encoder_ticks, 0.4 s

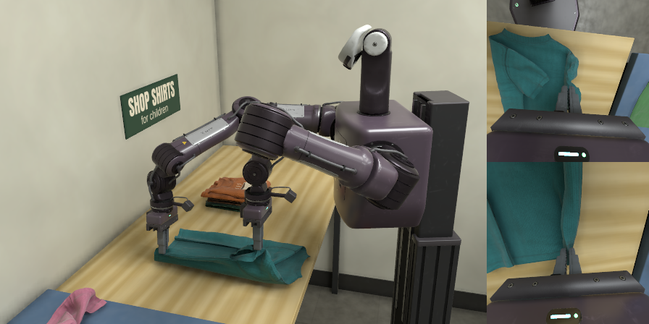R joints 98 8 -119 53 -62 26 -22, 634 -67 829, 4 15 -99, 29 94 15, 5. L joints 119 16 -111 122 -69 17 -5, 353 42 899, 2 8 -100, 31 95 8, 2. Torso joints 652. Base. Camera 352 1137 1539, 3 -94 -35, -100 -1 -4
3161,2137,690,2656,1340,2346,1801,5,3406,2229,785,3431,1257,2244,1993,2,652,0,0,2048

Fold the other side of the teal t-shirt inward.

3164,2213,718,2729,1368,2323,1802,7,3401,2113,824,3375,1241,2269,2057,0,651,0,0,2048
